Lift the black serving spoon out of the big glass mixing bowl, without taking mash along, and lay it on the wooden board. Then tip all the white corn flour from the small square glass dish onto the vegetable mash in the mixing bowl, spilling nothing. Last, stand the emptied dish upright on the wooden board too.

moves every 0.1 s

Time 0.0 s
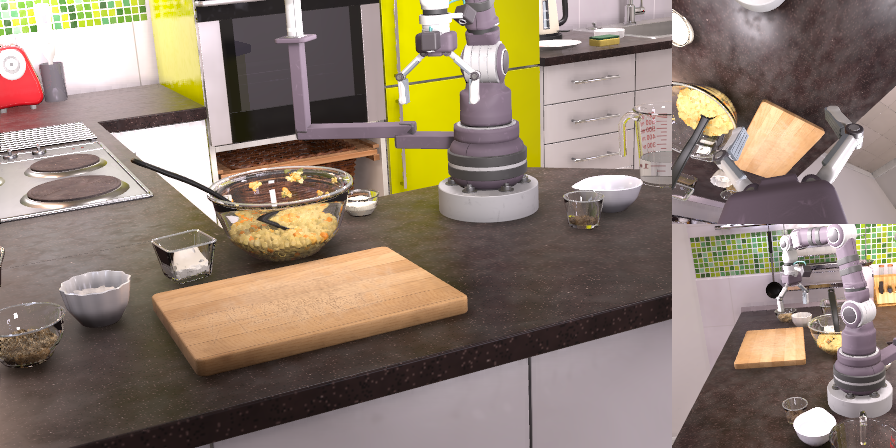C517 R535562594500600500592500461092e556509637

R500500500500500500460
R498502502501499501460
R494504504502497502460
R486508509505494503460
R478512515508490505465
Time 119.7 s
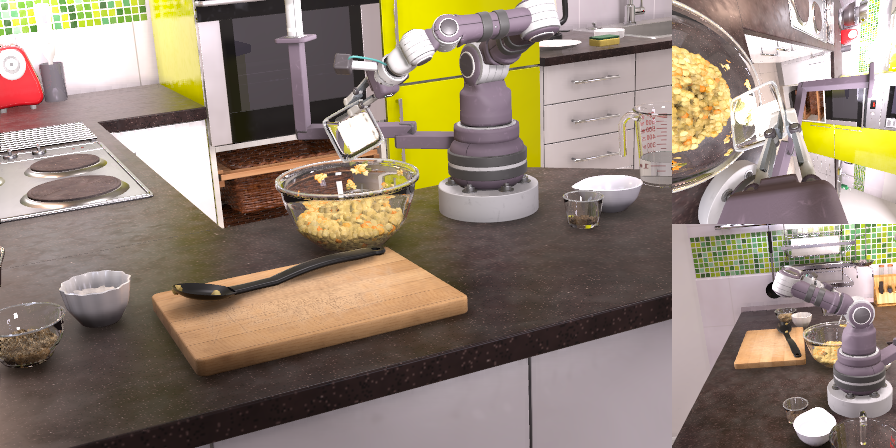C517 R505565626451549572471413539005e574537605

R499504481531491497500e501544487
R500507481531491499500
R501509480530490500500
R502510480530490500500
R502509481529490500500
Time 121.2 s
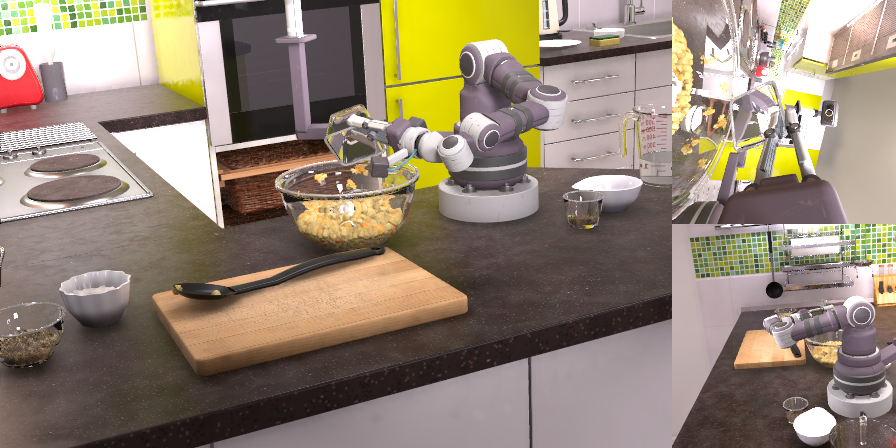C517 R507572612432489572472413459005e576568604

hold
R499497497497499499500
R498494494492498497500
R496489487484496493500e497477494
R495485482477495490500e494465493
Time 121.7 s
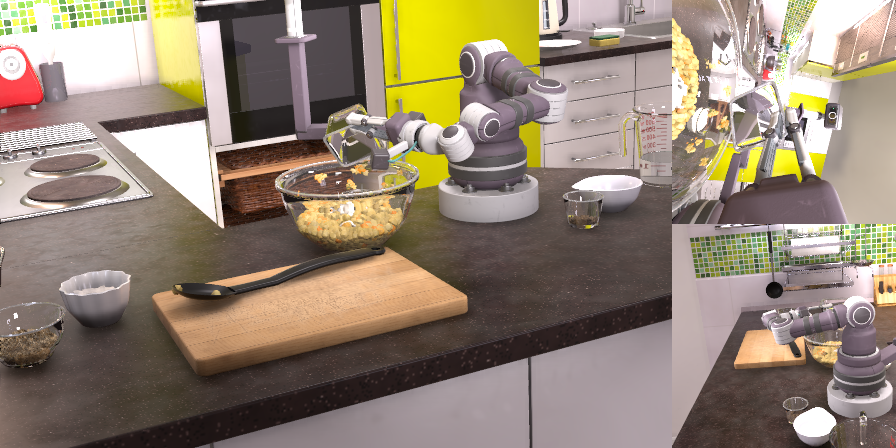C517 R506570610430497571469411466005e576565603

R494481477471493487500e490454494
R493478474466492485500e487447498
R492477471464491484500e483442503
R492479470464491484500
R492486467464491484500
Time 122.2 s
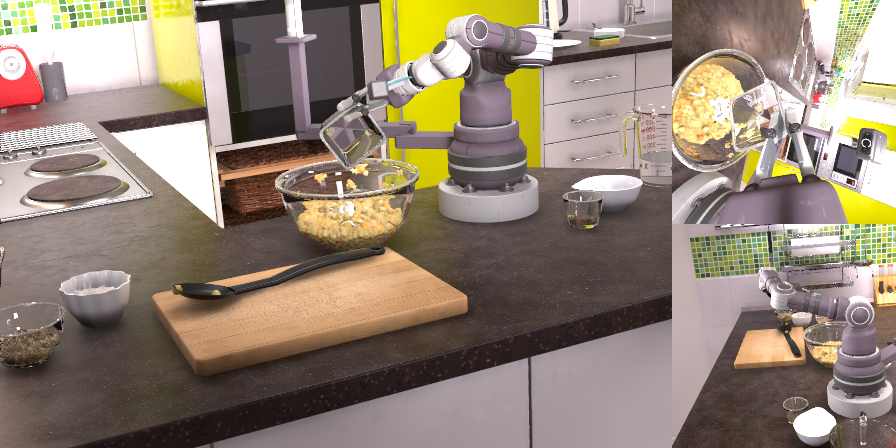C517 R503562599428545553450414505005e570542602

R492494463463491484500
R493504458462491484500
R493511455462491484500
R493516453462491484500
R493519452462491484500
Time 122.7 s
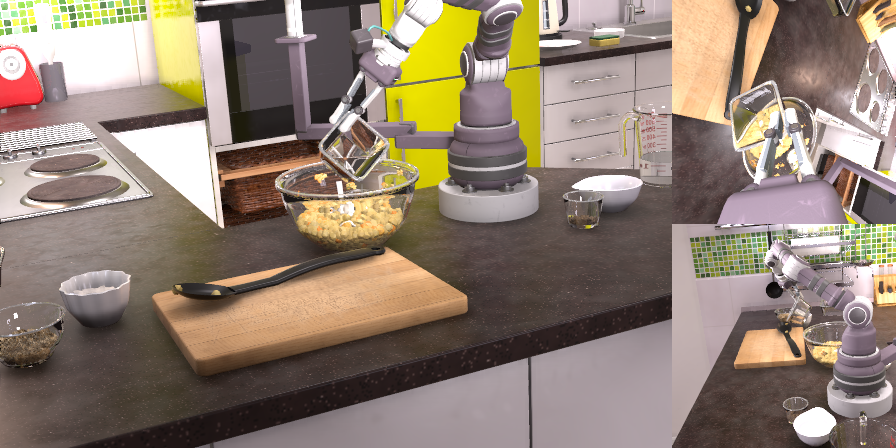C517 R500563581440580509428442538005e560528608

R494522452463491484500
R495527452462491484500
R496534454462491484500
R498542456463491484500
R499546460465491485500
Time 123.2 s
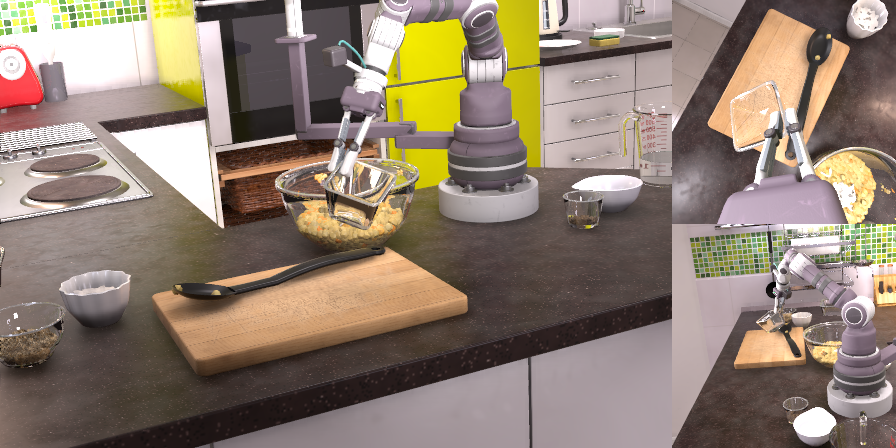C517 R499576561464582456413487547005e551530609

R500549465468492487500
R500546474474494489500
R500541482481496492500
R500534490
R501528495
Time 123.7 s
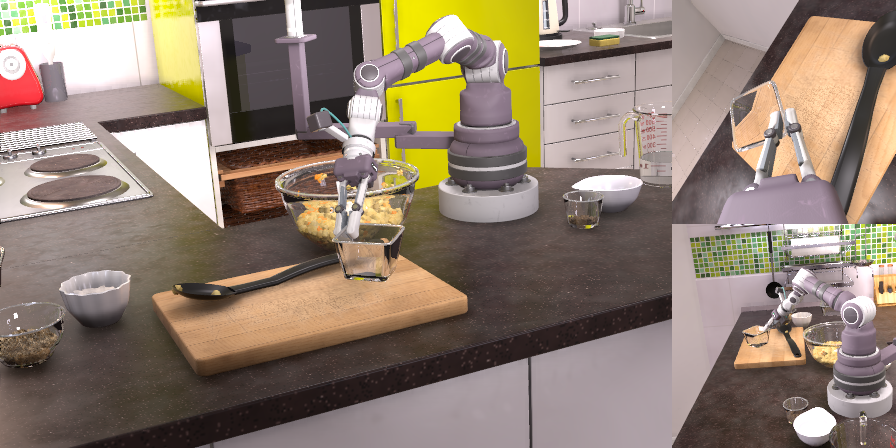C517 R499593550481566427409517539005e541542606

R501521499
R500514501
hold
R500503500
R500501500499500499500
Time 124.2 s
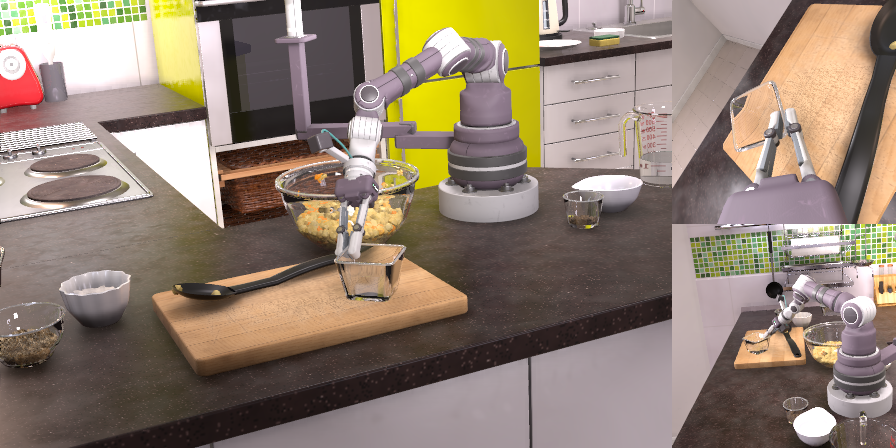C517 R499599550481565427409517539005e540545605

hold
hold
hold
R500501500500500500540
R500501500500500500540
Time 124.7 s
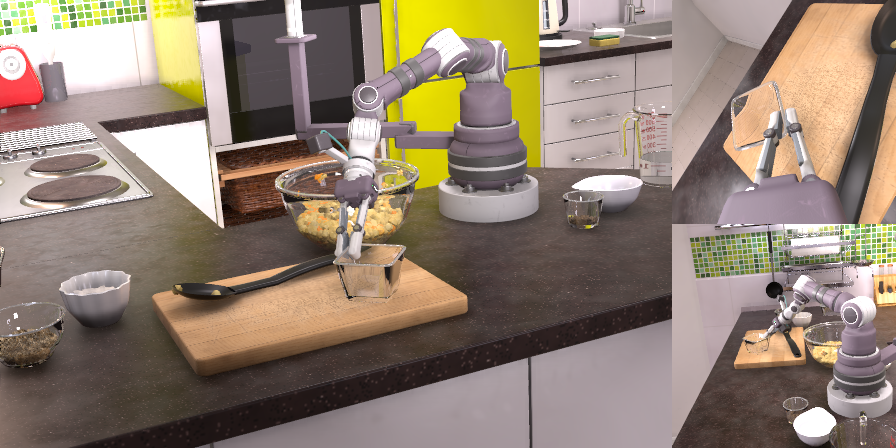C517 R499599550482565426410518539008e540545606

R501501500500500500540
R500500500500500500536
hold
hold
hold
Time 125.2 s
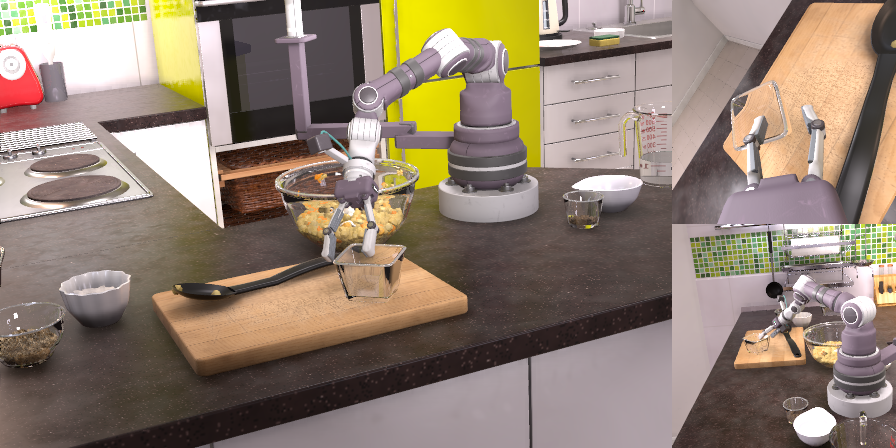C517 R499599550482565426410518539048e540545606

hold
R501497500
R501492502
R502483504
R502472507500501500500
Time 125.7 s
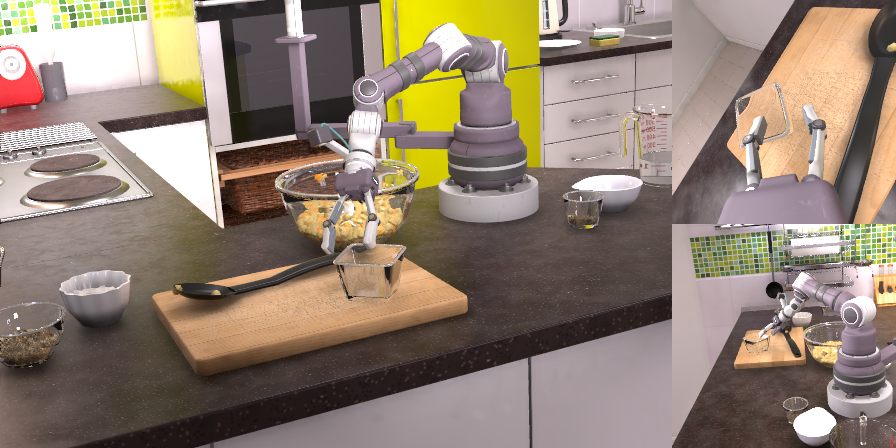C517 R499596551482565426410518539048e541543606

R504465511500504498500
R505462514499509495500
R508465518499516491500
R510470522499524487500
R512476525499530484500
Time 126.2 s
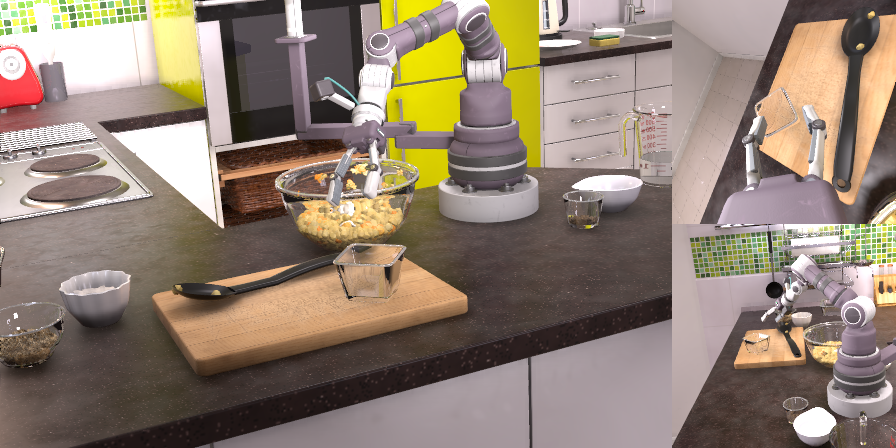C517 R502581558474567430422528556048e548530609

R513480527499533482500
R514483528499535481500
R515485529499536481500
R517488531500538481500e528480521
R519492533501538482500
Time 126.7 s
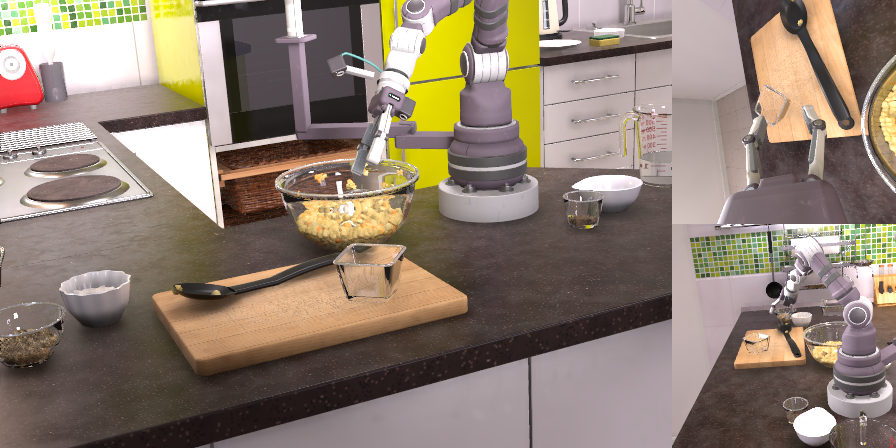C517 R508574570461575447470543585048e560518617

R521495534501539484500
R522499536502539485500
R523500537503539485500
R523501538503539485500
R523501538503539485500e498488528
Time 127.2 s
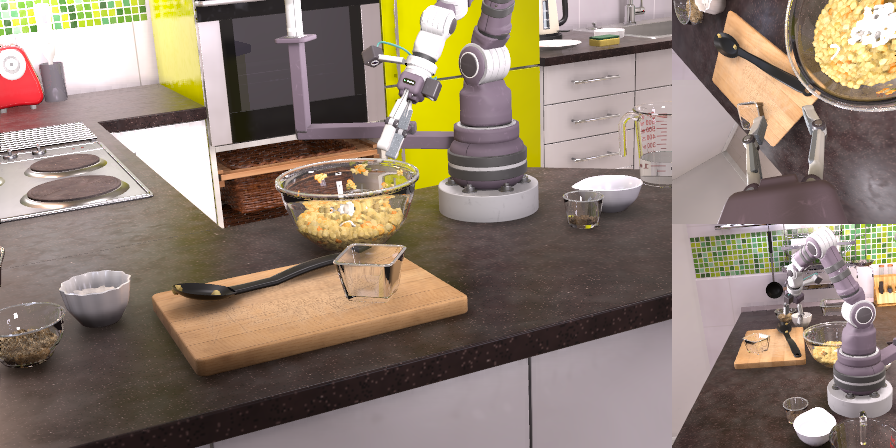C517 R517573586457586474529541586048e568513628

R523501538503539486500e489488529
R523502538503539488500e484490527
R522504540504540491500e485493522
R521507541505541495500e488496515
R519509541506541499500
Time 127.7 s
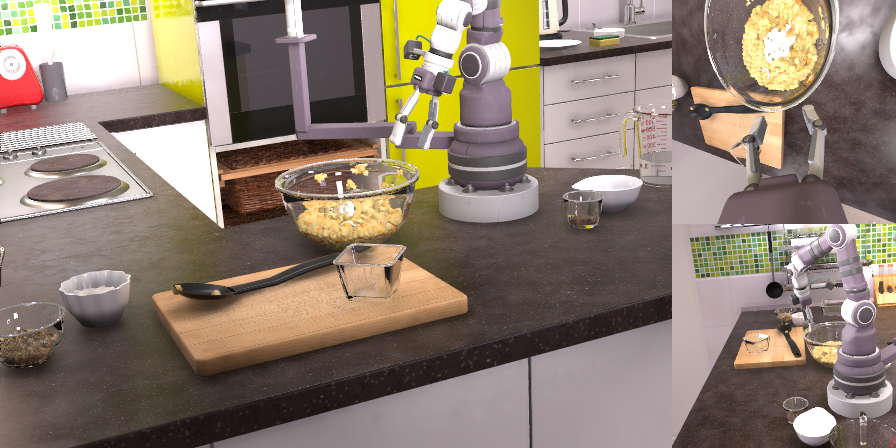C517 R526576603463593502577530557048e562509638

R517510540506539502500
R515510537506536503500
R512509532506531503500
R509507524505524503500
R506504515503515502500
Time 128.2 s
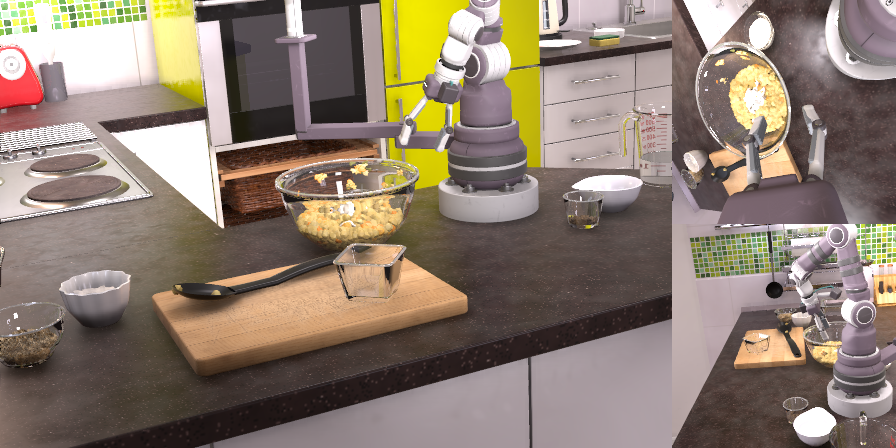C517 R531579616465590526593531519048e562509639

R503502508
hold
R500500501500501500500
hold
hold
R499504499
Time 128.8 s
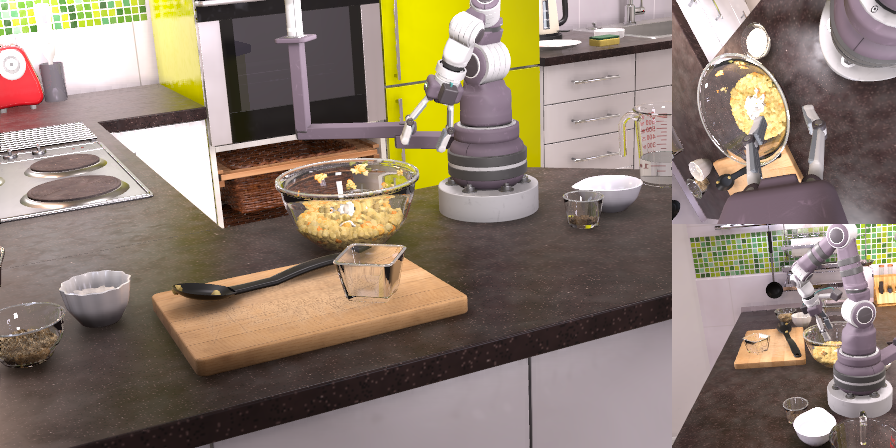C517 R532580618466590527594531515048e562509639

R498508499
R495515499e503503486
R493521499
R492525499
R492526499
